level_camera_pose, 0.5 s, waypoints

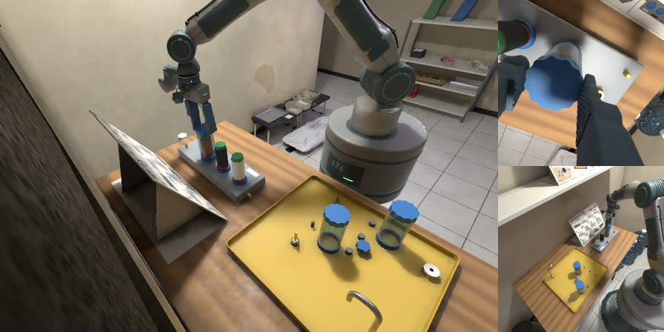R -189 407 714, -1 100 0, -80 -1 60, 54. Base. Camera 569, -3 64 77, 100 4 0
R453602429499600500420499560054 B500500500

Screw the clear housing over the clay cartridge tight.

R456602431501600500464500593045
